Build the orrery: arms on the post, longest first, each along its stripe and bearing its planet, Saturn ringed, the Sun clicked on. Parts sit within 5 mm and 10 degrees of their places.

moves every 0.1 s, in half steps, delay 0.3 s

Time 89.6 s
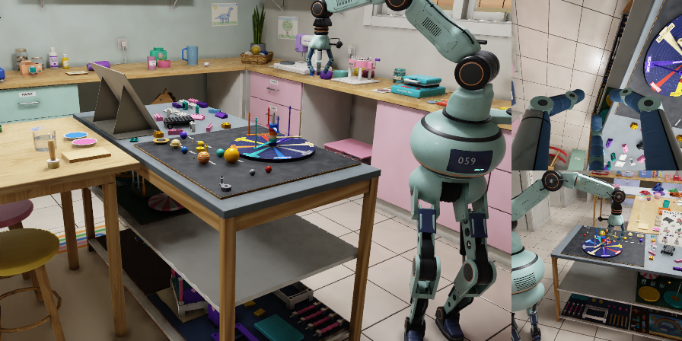C520 R564574776500600500407500463042t500471647i525515646m475515646e630497720

B478495531
B489497514
B494498508
B488497516
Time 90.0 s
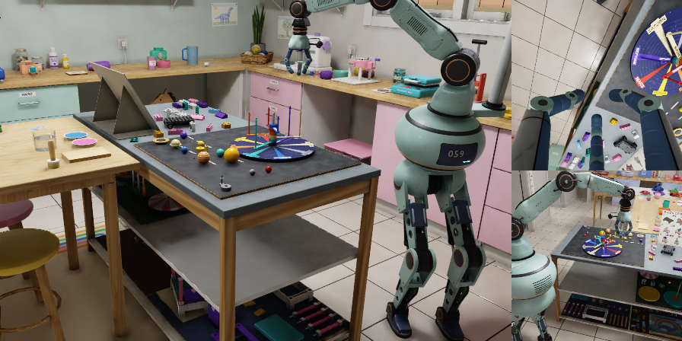C520 R544574772500600500415500448042t500471647i525515646m475515646e618497728

B477493531
B466489546
B457486558
B451484565
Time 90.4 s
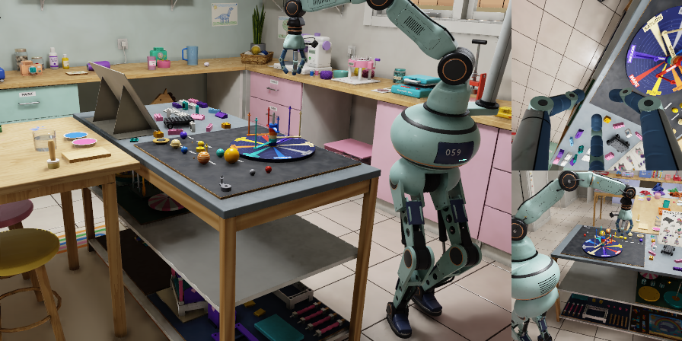C520 R539573768500600500417500444042t500471647i525515646m475515646e614497729

B448482570
B447481572
B447482571
B450483568
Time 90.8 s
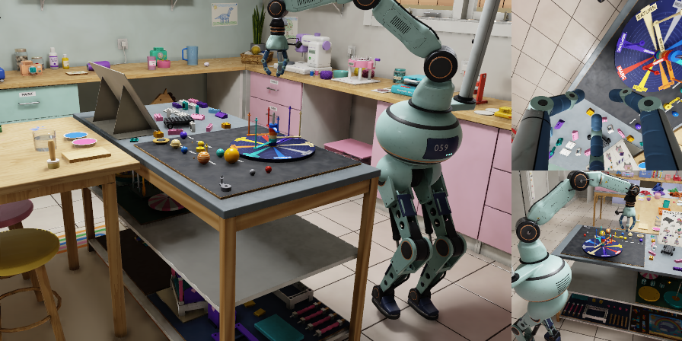C520 R516574758500600500429500429042t500471647i525515646m475515646e595497734

B456485560
B464488549
B474492536
B484495522
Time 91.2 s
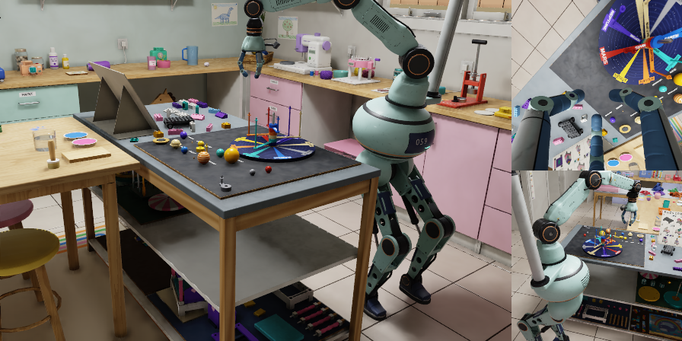C520 R496574744500600500444500417042t500471647i525515646m475515646e581497735

B493498510
B493502510
B485505521
B473507536
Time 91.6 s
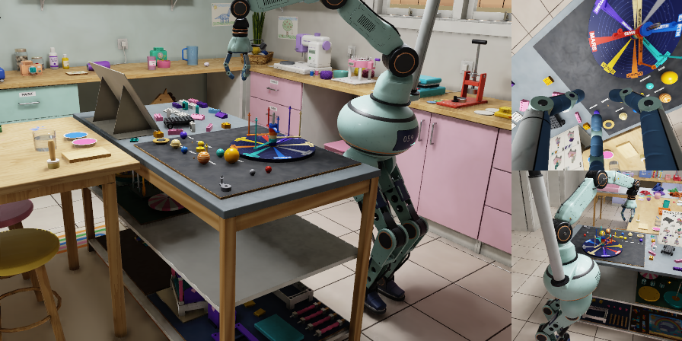C520 R485574733500600500454500411042t500471647i525515646m475515646e571497734

B463508550
B455509561
B449510568
B446511573
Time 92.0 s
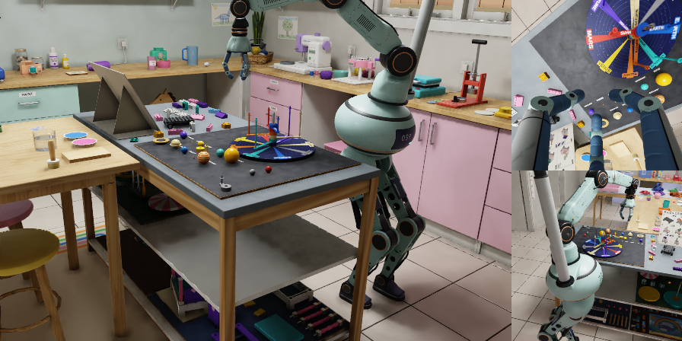C520 R484574728500600500460500409042t500471647i525515646m475515646e569497735

B446511573
B448510571
B452510566
B458509558
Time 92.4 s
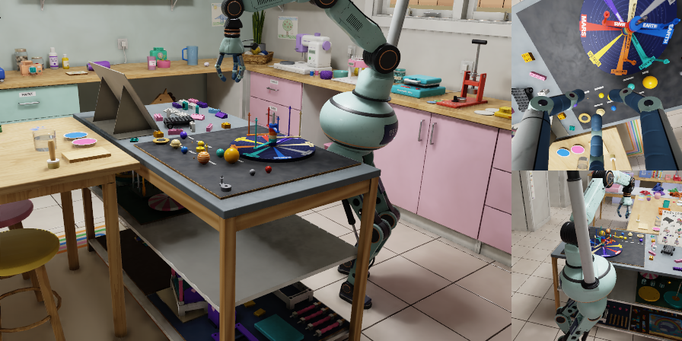C520 R477574715500600500478500402042t500471647i525515646m475515646e560497738

B465507547
B475506535
B486504520
hold
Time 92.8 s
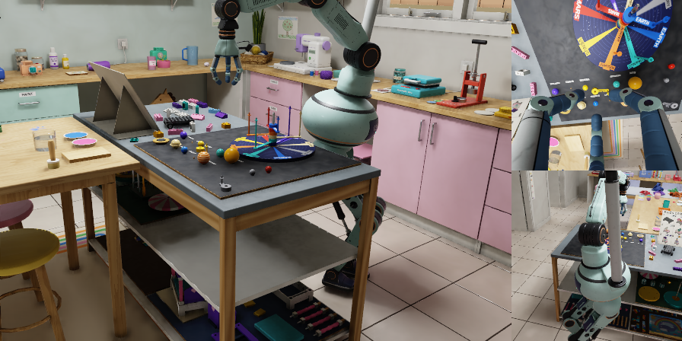C520 R474574700500600500498500400042t500471647i525515646m475515646e551497739

hold
hold
hold
hold
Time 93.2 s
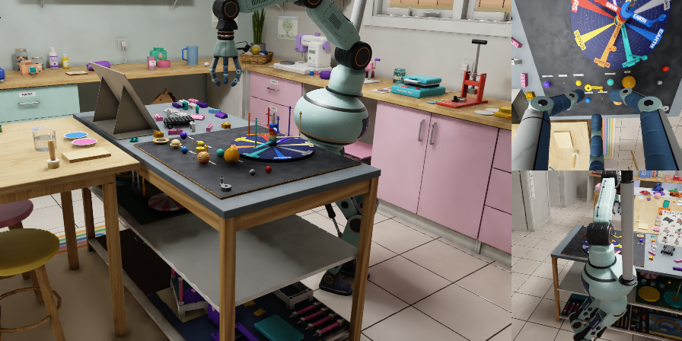C520 R474574695500600500505500400042t500471647i525515646m475515646e547497739

hold
hold
R492504500500494500500
R484512498500488502500
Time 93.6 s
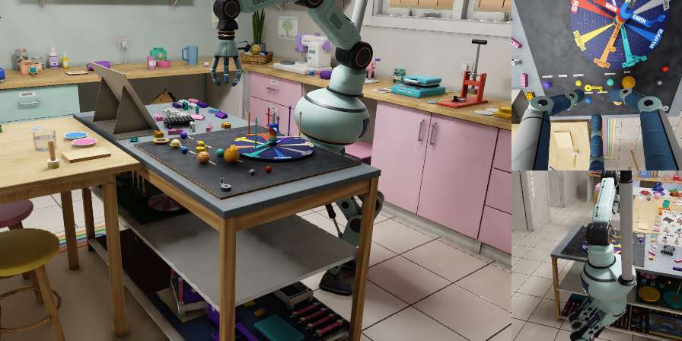C520 R474574695500600500505500400042t500471647i525515646m475515646e548497739

R474530497498482502500
R468550495498476502500
R460570495498470502500
R458584495498466504500
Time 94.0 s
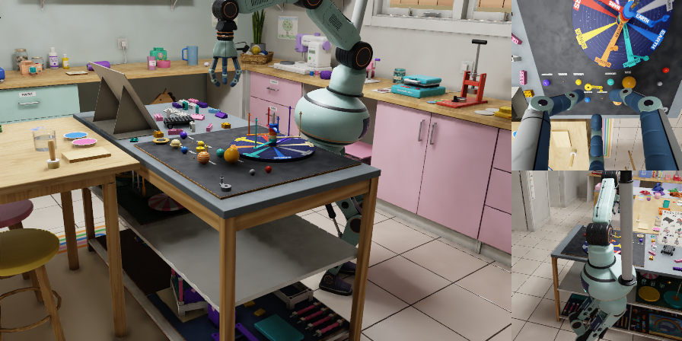C520 R472575695499600500510500400042t500471647i525515646m475515646e546499738

R456592495498464504500
R456594495498466504500
R458594495498468506500
R460594495500470506500
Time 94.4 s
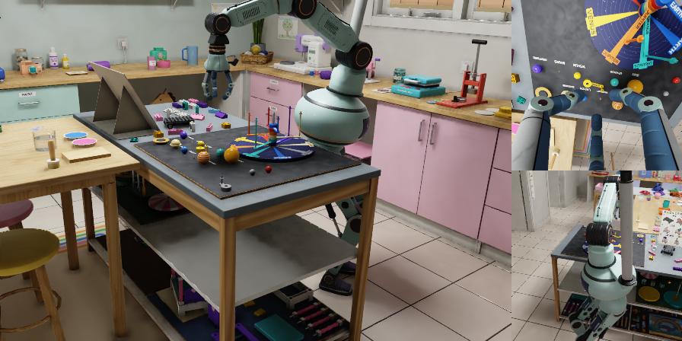C520 R464589694498600498531499405042t500471647i525515646m475515646e539508737

R466588495500476504500
R474582495498482504500
R482564498498490502500
R488548498500496502500
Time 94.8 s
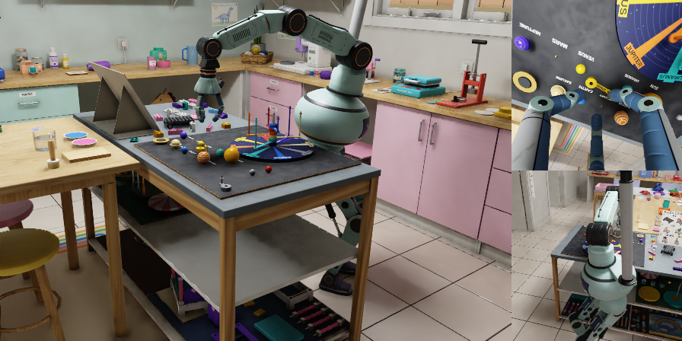C520 R454612692495600497555500417042t500471647i525515646m475515646e529529735

R494528498
R498516500
hold
hold
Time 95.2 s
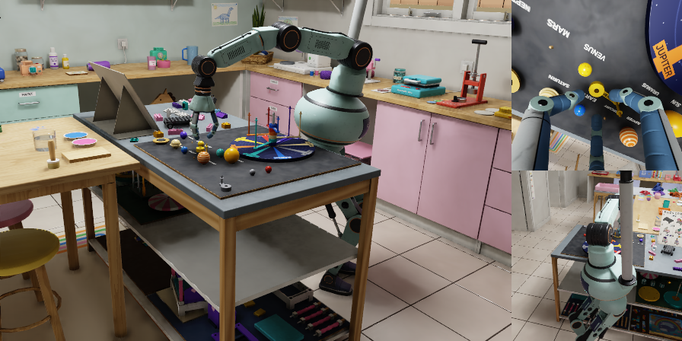C520 R450624692495600496561500421042t500471647i525515646m475515646e527538734

hold
hold
hold
R500510498
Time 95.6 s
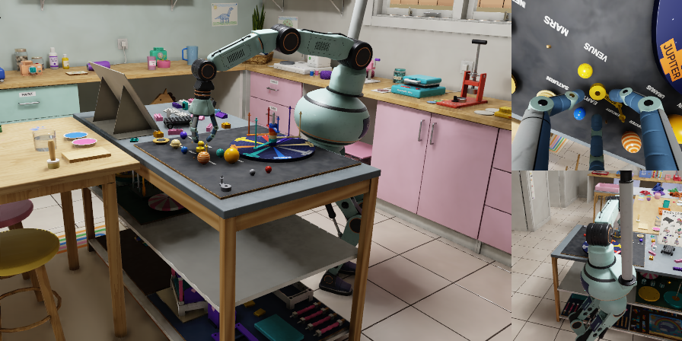C520 R450626692494600496561501420042t500471647i525515646m475515646e527539734

R500520498
R500528496
R500530496500498500500
R498528498
R498524500
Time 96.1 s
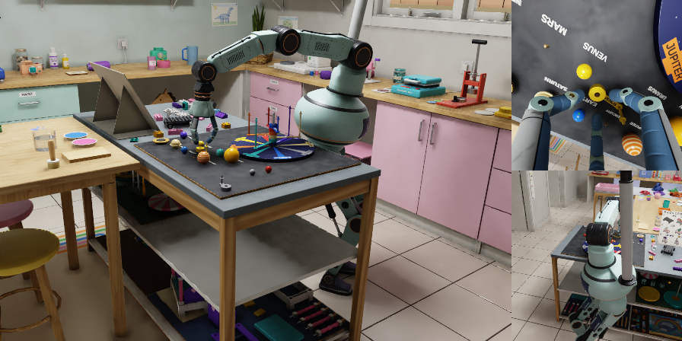C520 R450628692494600496561501420042t500471647i525515646m475515646e527541734

R500516500
R500508500
R500504500
hold
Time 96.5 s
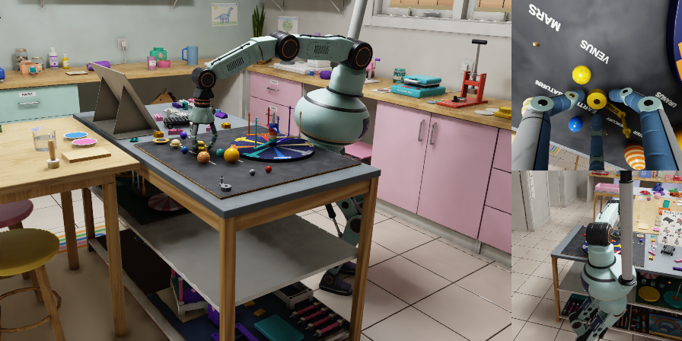C520 R450635691494600496561501421042t500471647i525515646m475515646e526546734

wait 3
Rt500505500i496498500m504498500
R500502500
Rt500505500i496498500m504498500
Rt500505500i496498500m504498500
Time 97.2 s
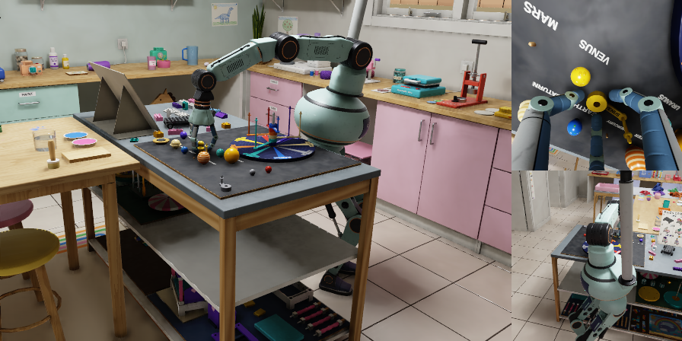C520 R450635691494600496561501421042t500471647i525515646m475515646e526547734

Rt500505500i496498500m504498500
Rt500505500i496497500m504498500
Rt500501500i500499500m500499500
Rt500504498i494496497m505497497
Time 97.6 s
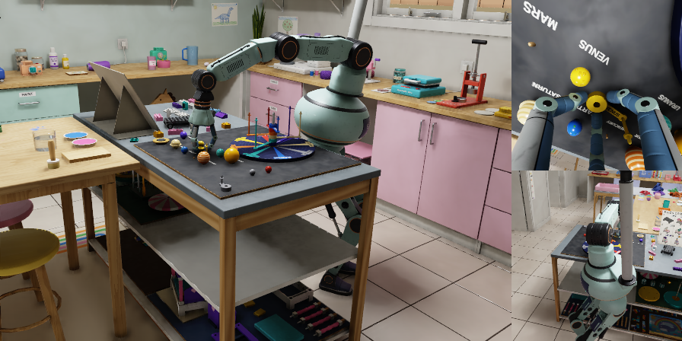C520 R450636691494600496561501421031t500477647i521512646m479512646e526547734

Rt500508496i489494495m511494495
Rt500511495i486492493m514492493
R500494500
R500482500
R510466502500512498500
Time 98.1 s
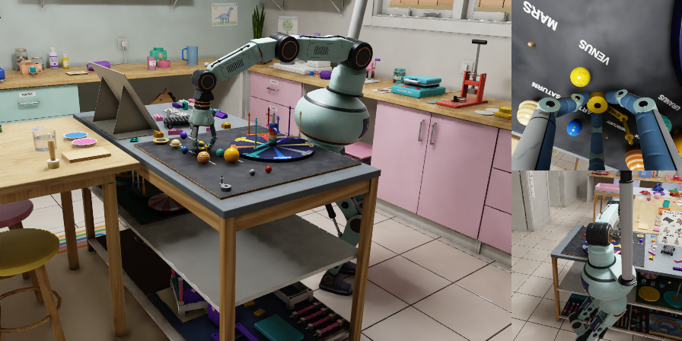C520 R450636691494600496561501421028t500480646i520512646m481511646e526547734

R526454505498528498500
R544440505498550498500
R562428507500570496500
R572426510500582494500
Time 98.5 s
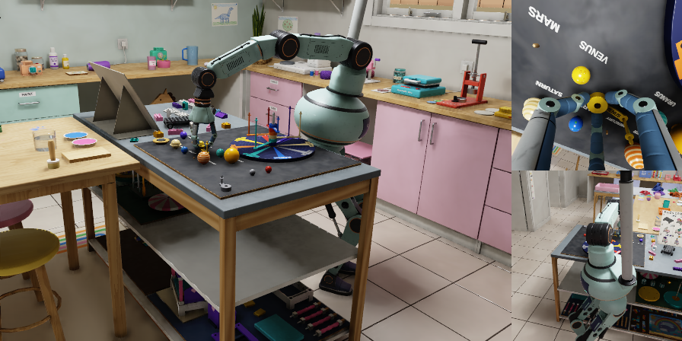C520 R451631691495600497556500417027t500480646i519511646m481511646e528538734

R576426512500586494500
R574432512500586496500
R574434512502586496500
R574438512502584496500
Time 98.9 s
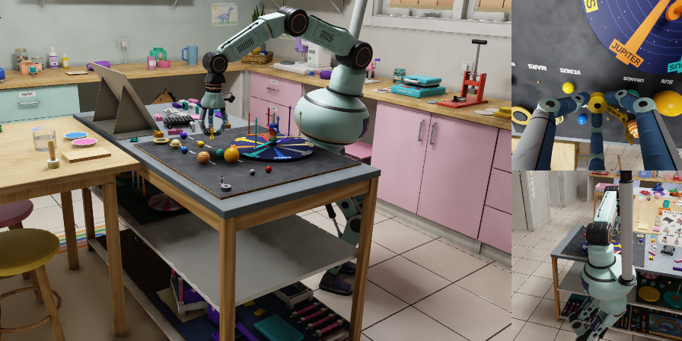C520 R463618693495600498514498401027t500480646i519511646m481511646e535520733

R576440512502586496500
R576444510502588496500
R574448510502586496500
R574452510504586498500
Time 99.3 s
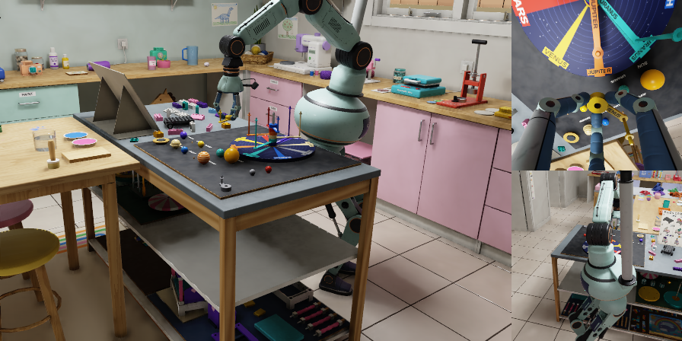C520 R479604696497600500452499412027t500480646i519511646m481511646e547501735

R572458512504586498500
R574464512504586500500
R574472512506586500500
R572488510506580500500
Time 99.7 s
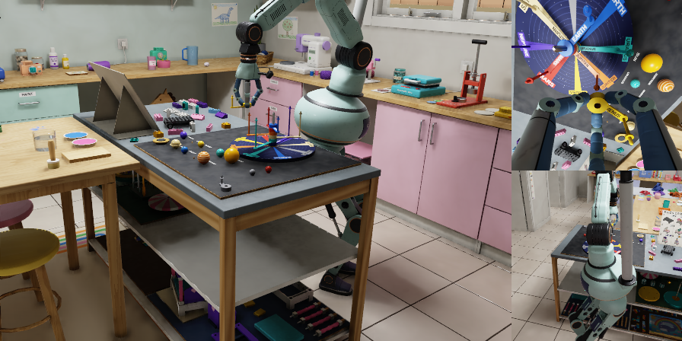C520 R495593698500600502409501459027t500480646i519511646m481511646e559488738

R564510510504570500500
R548528507504550500500
R528538503502522500500
R512536500
